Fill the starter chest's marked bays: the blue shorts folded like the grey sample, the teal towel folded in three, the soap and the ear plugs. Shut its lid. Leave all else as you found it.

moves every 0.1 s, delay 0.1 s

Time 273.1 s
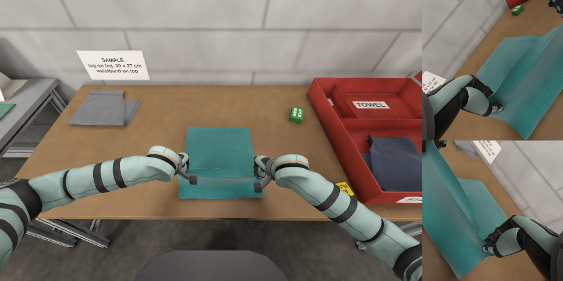C551 R544645332500600500478500597000t513530605i518542606m503541606e606609261 L482643332501600491483491402000t514470605i518457606m504463604e408593286 E500549

R501511511 L499511512496500500500
R501511510 L499512512496500500500
R502511510 L498512512496500500500
R502510511 L498511512496500500500
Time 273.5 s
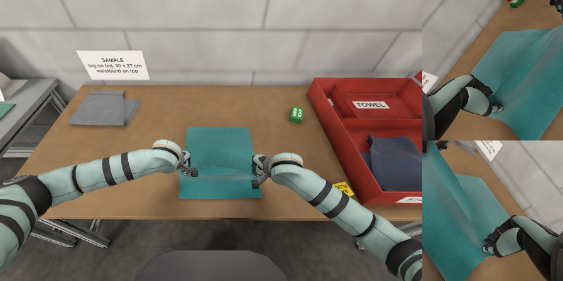C551 R544650336500600500478500597000t513530605i518542606m503541606e604609263 L482649337501599484483484403000t514470605i518457606m504463604e411593288 E500549

R501510512 L499510513496500500500
R501509512 L499510514496500500500
R501508512 L498510513496500500500
R501507513 L498508514496500501500
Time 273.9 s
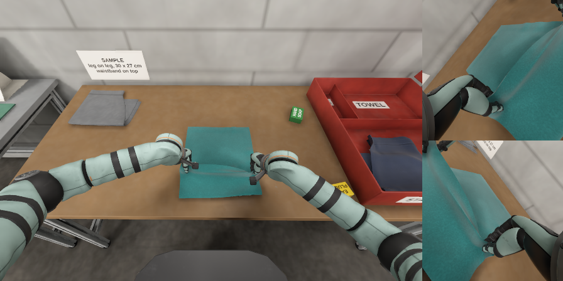C551 R544654341500600500478500597000t513530605i518542606m503541606e602610265 L482654342501598478483478404000t514470605i518457606m504463604e414593290 E500549

R501506513 L499507514496500501500
R501504512 L499506513496500500500
R502503510 L499504511497500500500
R501501508 L498502508498500500500i496528483
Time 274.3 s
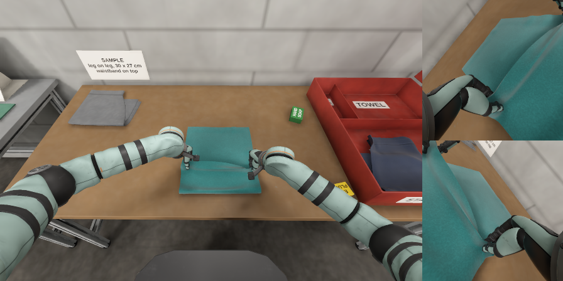C551 R544658347500600500478500597000t513530605i518542606m503541606e599609269 L482658349500596471483471406000t514470605i518457606m504463604e420592294 E500549

R501500505 L498501506498500500500
R501499502
hold
hold
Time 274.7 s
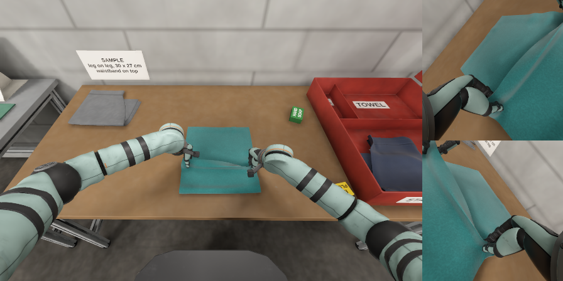C551 R544658349500600500478500597000t513531605i518542606m503541606e599609271 L482658350501595469483470406000t514470605i518457606m504463604e422592295 E500549

R501500499 L498500502
R501502499 L498502503498500500500
R501503498 L498502504
R501503498 L499501504498500501500
R502503498 L499502503498500501500
